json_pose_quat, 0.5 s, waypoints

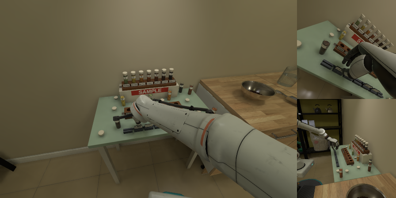R 474 288 76, 8 1 -100, 95 30 8, 17, tips 21 47 177, 34 85 178, 9 85 178, -14 57 94, -30 55 85. Base. Head 7 38. Camera 25 168 614, 78 10 -62, 13 -99 0
{"arm": {"position": [0.474, 0.288, 0.076], "rotation": [0.027, 0.592, 0.805, 0.028], "gripper": 0.017, "thumb": [0.021, 0.047, 0.177], "index": [0.034, 0.085, 0.178], "middle": [0.009, 0.085, 0.178], "ring": [-0.014, 0.057, 0.094], "little": [-0.030, 0.055, 0.085]}, "base": [0.000, 0.000, 0.000], "head": [0.131, 0.669]}

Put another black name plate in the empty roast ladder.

{"arm": {"position": [0.468, 0.290, 0.074], "rotation": [0.021, 0.590, 0.807, 0.023]}}
